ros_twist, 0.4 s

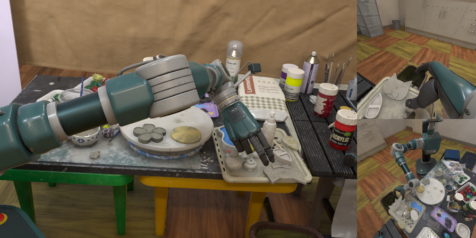R 645 -375 91, 40 -33 -86, -57 -82 5, 77, tips 15 2 125, 24 93 125, 6 95 125, -10 40 65, -21 39 59. Camera -65 -764 604, 63 61 -49, 72 -69 5

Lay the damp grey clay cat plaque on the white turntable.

twist: {linear: {x: 0.016, y: -0.039, z: -0.008}, angular: {x: 0.00, y: 0.04, z: -0.11}}
gripper: {position: 0.082}
thumb: {thumb_x: 0.000, thumb_y: 0.000, thumb_z: 0.000}
index: {index_x: 0.000, index_y: 0.000, index_z: 0.000}
middle: {middle_x: 0.000, middle_y: 0.001, middle_z: -0.002}
ring: {ring_x: 0.000, ring_y: 0.000, ring_z: 0.000}
little: {little_x: 0.000, little_y: 0.000, little_z: 0.000}
